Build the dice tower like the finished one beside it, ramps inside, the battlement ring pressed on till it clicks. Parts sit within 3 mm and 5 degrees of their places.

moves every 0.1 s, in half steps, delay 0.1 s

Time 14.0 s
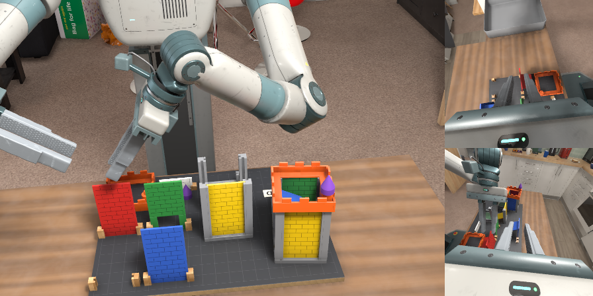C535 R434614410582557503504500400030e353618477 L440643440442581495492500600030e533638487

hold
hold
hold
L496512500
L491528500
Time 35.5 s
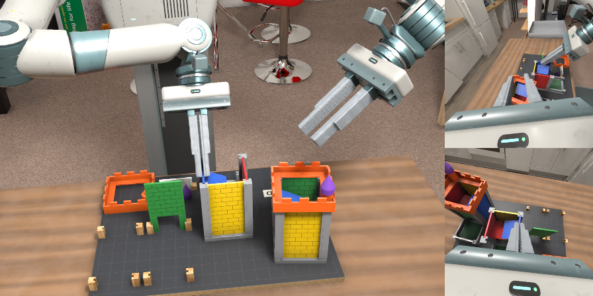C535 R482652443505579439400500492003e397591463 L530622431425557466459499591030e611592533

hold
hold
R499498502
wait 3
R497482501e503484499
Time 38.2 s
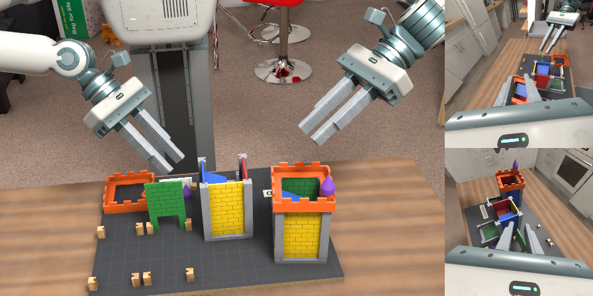C535 R469643441566569470455505411030e343582475 L530622431425557466459499591030e611592533

R475500502494456493500
R475498502494456493500
R475500502494456493500e476540513
R474500504494458493500e478568514
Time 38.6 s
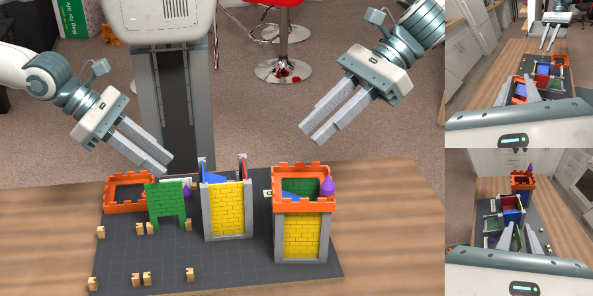C535 R465644441573567486478503402030e338577478 L530622431425557466459499591030e611592533

R475500506494458493500e484580510 Le496506494
R477498507496462494500
R481500507495470496500
R489498506497480497500
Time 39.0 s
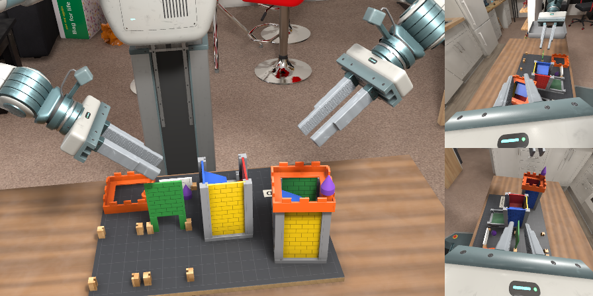C535 R461644441577564501500501400030e335587480 L530622431425557466458499591030e611592533

hold
hold
R498498504500498500500
hold
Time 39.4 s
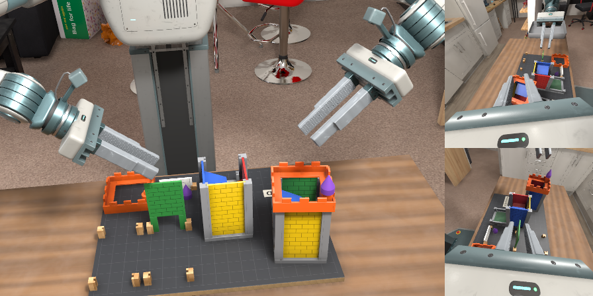C535 R460644442578563506507500400030e335591480 L530622431425557466459499591030e611593533

hold
R505512502
R512526503
R521542503
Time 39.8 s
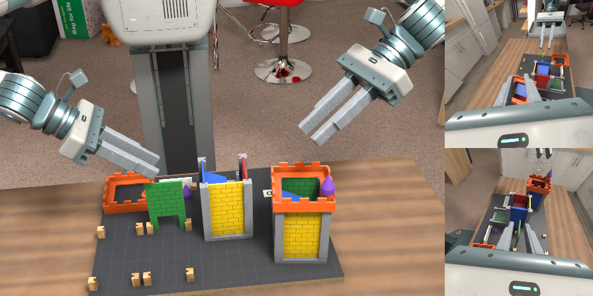C535 R461645442577563506507501400030e335591480 L530622431425557466459499591030e611593533

R523548502
R525548503
R521542503
R514526504
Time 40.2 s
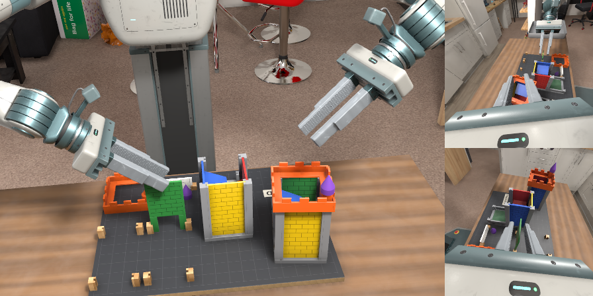C535 R465653442577563506508501400030e339595478 L530622431425557466459499591030e611593533

hold
R501502503
R499498502498500499470
hold
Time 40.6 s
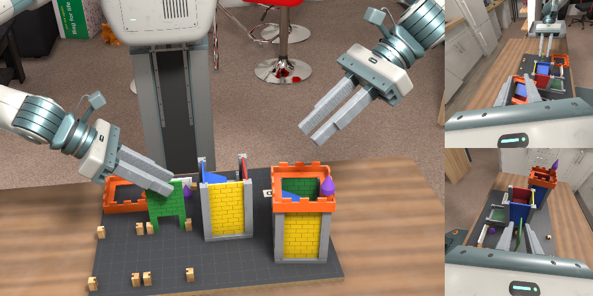C535 R466655442577563506507501400030e340597478 L530622431425557466459499591030e611593533

hold
R499498502500500500500
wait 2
R497482503
R497466503
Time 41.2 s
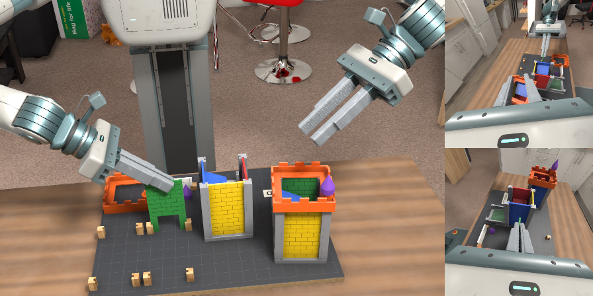C535 R466655442577563506507500400003e340597478 L530622431425557466459499591030e611593533

R497442503
R498428504
R503414503e501446494
R505406504e503440493
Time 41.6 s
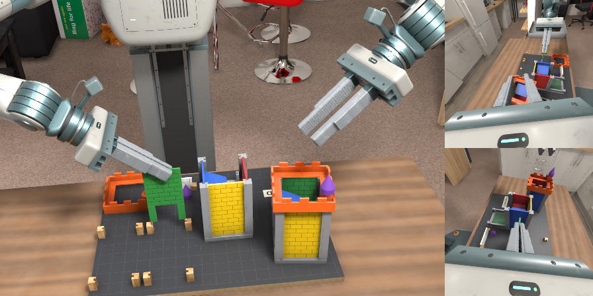C535 R466647442577563506507500400003e339593478 L530622431425557466459499591030e611593533

R510392507e502436495
R511380509
R516370509
R520370514
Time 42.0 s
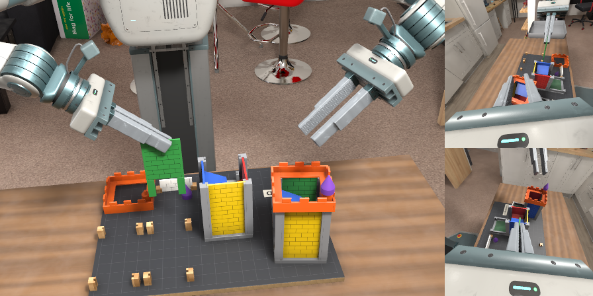C535 R468627443577563506507500400003e340580477 L530622431425557466459499591030e611593533

R538382522
R560398532
R586432543e562442473
R600464550e576452468
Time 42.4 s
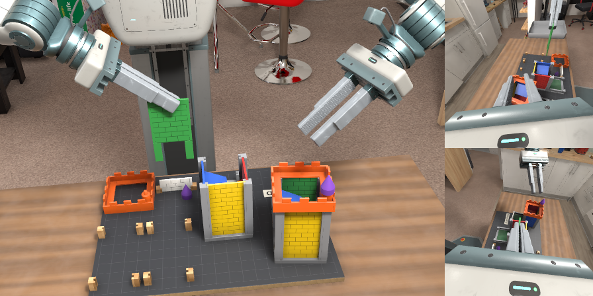C535 R475611446577563506507500400003e343572476 L530622431425557466459499591030e611593533

R600500550e578464469
R588522544e572484471
R566530534
R542530523
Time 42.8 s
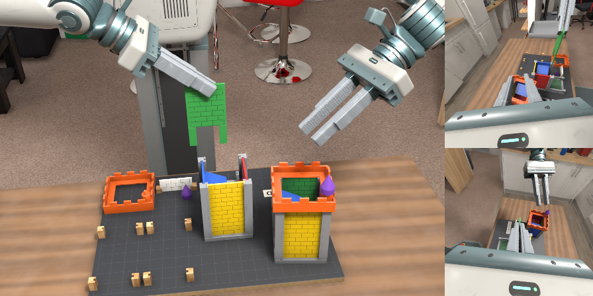C535 R492611454577563506508500400003e357564470 L530622431425557466459499591030e611592533

R522522514
hold
hold
hold
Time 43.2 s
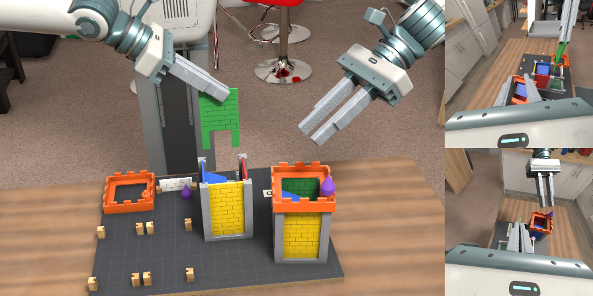C535 R495614456577563506507500400003e360565469 L530622431425557466459499591030e611592533

hold
R497500501
R497504501
R497508501
R497510501
R497512503
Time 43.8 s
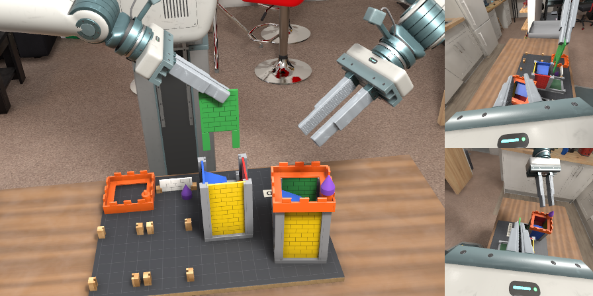C535 R495615456577563506507500400003e360565469 L530622431425557466459499591030e611592533

R498512504
R498514504
R498514504
R497514503
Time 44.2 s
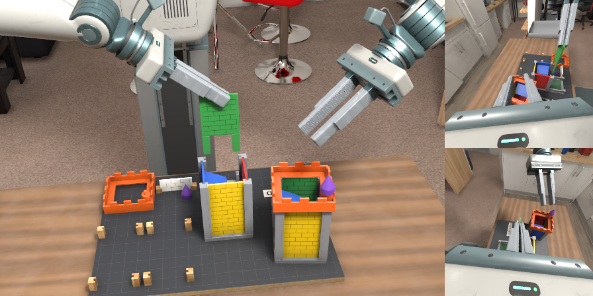C535 R495617456578563506507500400003e360566469 L530622431425557466459499591030e611592533

R497514503
R497514503
R497512501
R499508502
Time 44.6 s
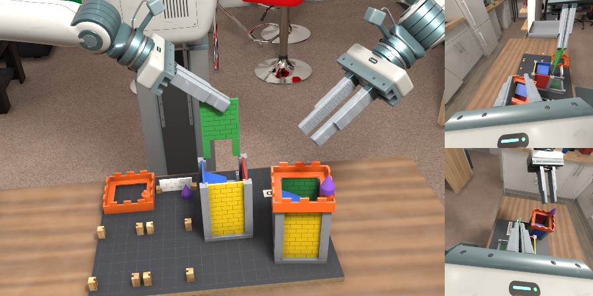C535 R495620456577563506507500400003e360568469 L530622431425557466459499591030e611592533

R499504502
hold
hold
hold
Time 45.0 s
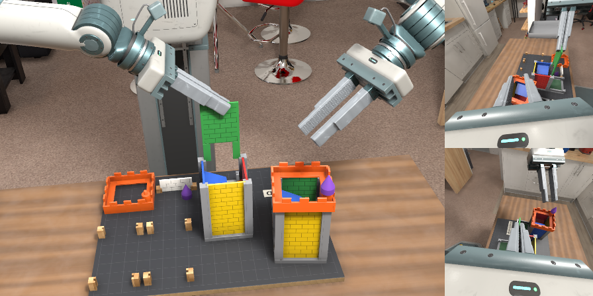C535 R495621456577563506507500400003e360569469 L530622431425557466459499591030e611592533

R497516503
R497536503
R497564503
R499582502
R497596501e512558492
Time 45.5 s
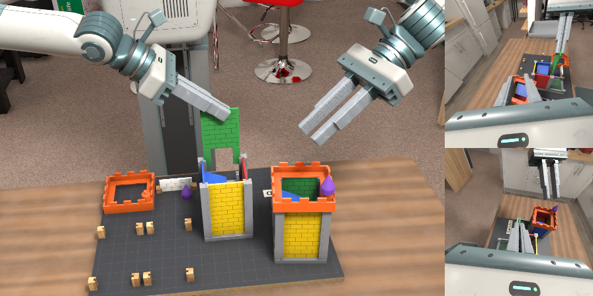C535 R495628456577563506507500400003e360574468 L530622431425557466459499591030e611592533

R498600504e510562493
R497596503e509556495
R498588504500500500500e508556497
R497570503e510548498
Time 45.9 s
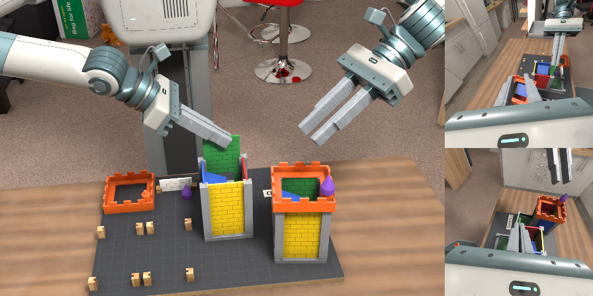C535 R495642456578563506508500400003e361581467 L530622431425557466459499591030e611592533

R499550502e510534498
R498530504
R498514504500500500517
hold
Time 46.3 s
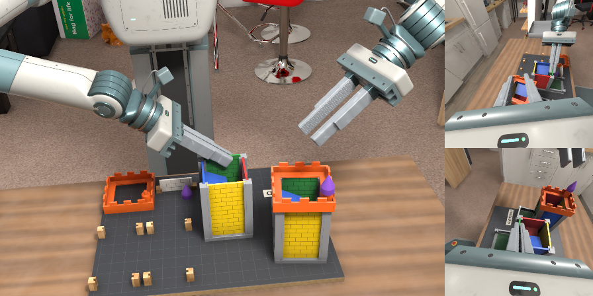C535 R495652456577563506508500400003e362586467 L530622431425557466459499591030e611592533

hold
hold
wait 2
R497480501
R497460503
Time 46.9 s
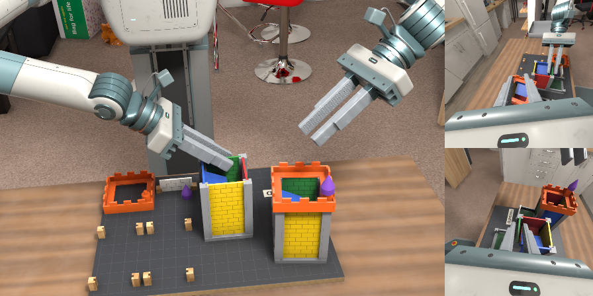C535 R495653456577563506508501400020e363587467 L530622431425557466459499591030e611592533

R492438518
R483432538
R462452569
R440484589499500497500
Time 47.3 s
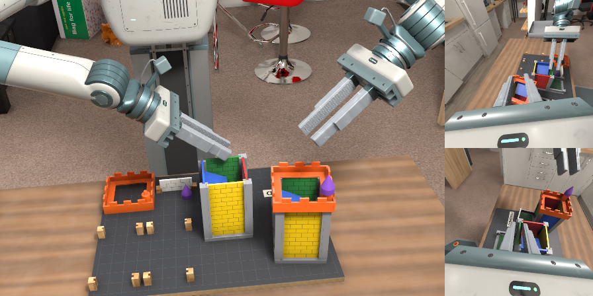C535 R494645457577563506508500400020e361581467 L530622431425557466459499591030e611592533

R416526583e424494532
R401558565e412530539
R392578541502500496500e408552548
R390588529502500496496
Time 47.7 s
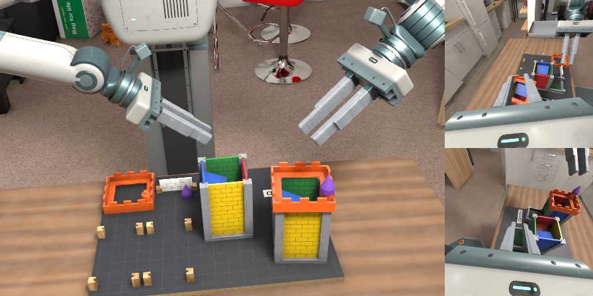C535 R483646469578562505507500400020e349577472 L530622431425557466459499591030e611593533

R395584523
R403578520
R423562516
R442546511
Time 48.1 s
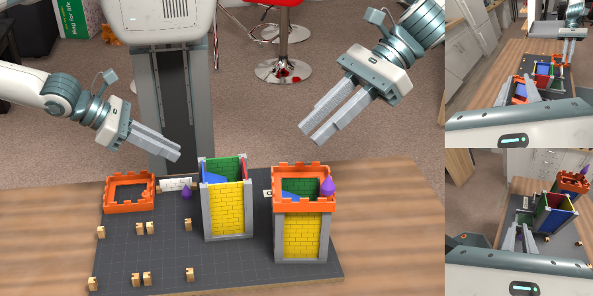C535 R466660473579561506507500400016e334587481 L530622431425557466459499591030e611592533

R466528507
R484512506500500500497
R494504504500500500497
hold
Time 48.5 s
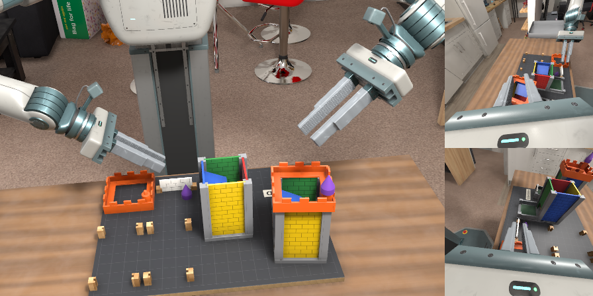C535 R458666474579561506507500400013e328592486 L530622431425557466459499591030e611592533

hold
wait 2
R501498503
hold
hold
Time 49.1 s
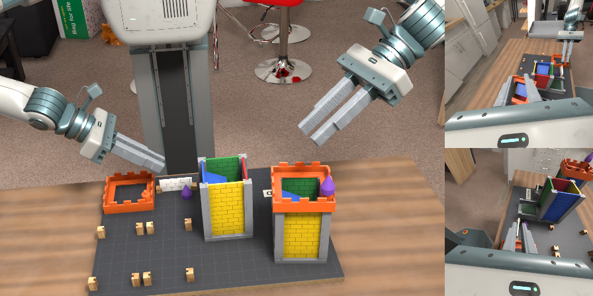C535 R458666474579561506507500400013e328592486 L530622431425557466459499591030e611592533

hold
R505510502
R514524504
R523540504e529524480
R527548503e534530478
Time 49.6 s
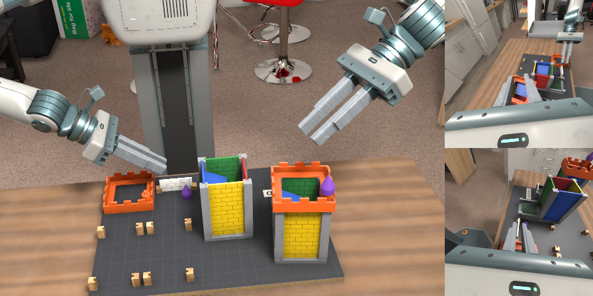C535 R459669474579561506507500400013e329593485 L530622431425557466459499591030e611592533

R525546503e536528479
R523540504498498499500e530526483
R512526503
R507514503
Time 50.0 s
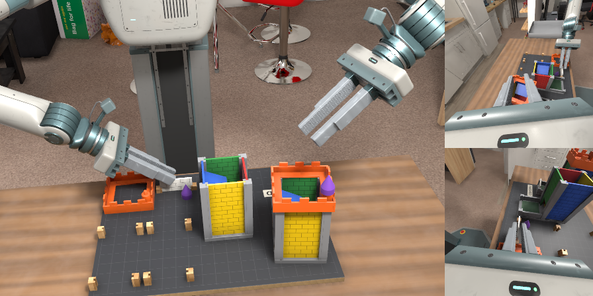C535 R463676474579561506508500400013e334598482 L530622431425557466459499591030e611592533

hold
R499500502500500500487
hold
hold
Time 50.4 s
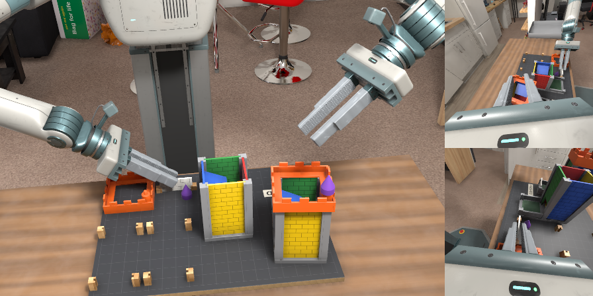C535 R464677474579560506508500400013e335599481 L530622431425557466459499591030e611593533

hold
hold
hold
hold
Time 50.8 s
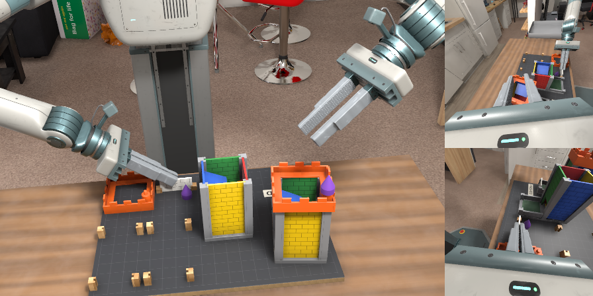C535 R464677474579561507508500400003e335599481 L530622431425557466459499591030e611593533

hold
R499482502
R499464502
R499442502
R503426503
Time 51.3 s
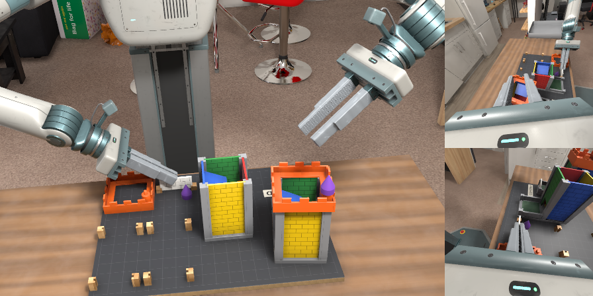C535 R464676474579561507508500400003e335598481 L530622431425557466459499591030e611593533

R516416507e504448491
R536418508e525450478
R568446509
R597484509
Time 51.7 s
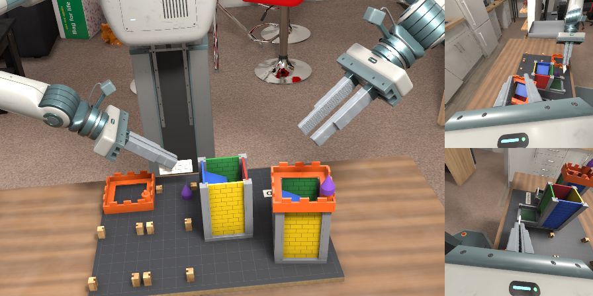C535 R466663474579561506508500400003e335590480 L529622431425557466459499591030e611592533

R608510509
R603520509
R581518506e571554473
R558512507e552538482
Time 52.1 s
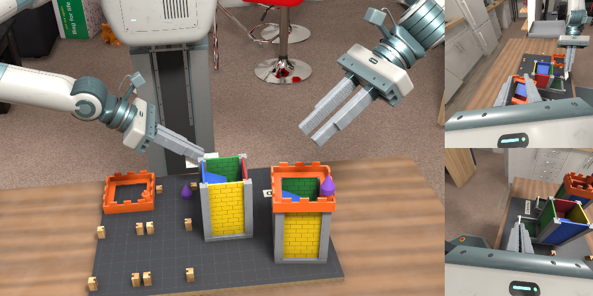C535 R484663475579561507509500400003e351596472 L530622431425557466459499591030e611593533

R533506504e531522490
Re513510495
hold
hold
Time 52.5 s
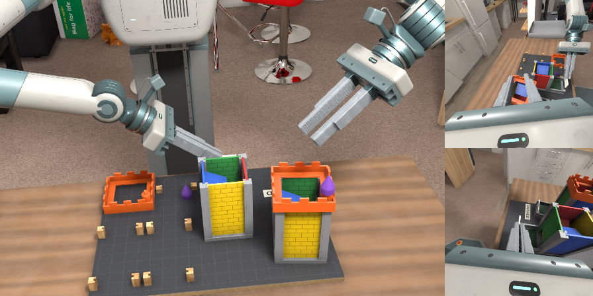C535 R490664476579561506508500400003e355599471 L530622431425557466459499591030e611593533

hold
R498500504
R498504504500502500500
R499508502
R497512501
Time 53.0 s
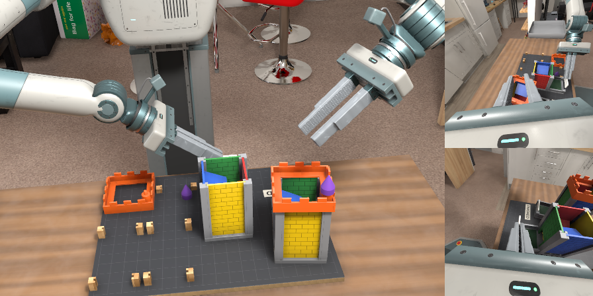C535 R490665476579561506508500400003e355600471 L530622431425557466459499591030e611593533

R497512501
R497514503
R498514504
R498514504
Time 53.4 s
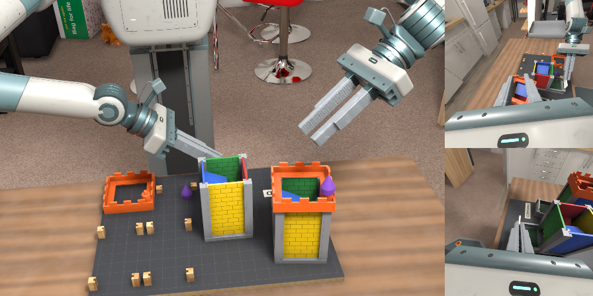C535 R490667476579561506507500400003e355603472 L530622431425557466459499591030e611593533

R499514502e505502498
R499514502
R499514502
R498512504
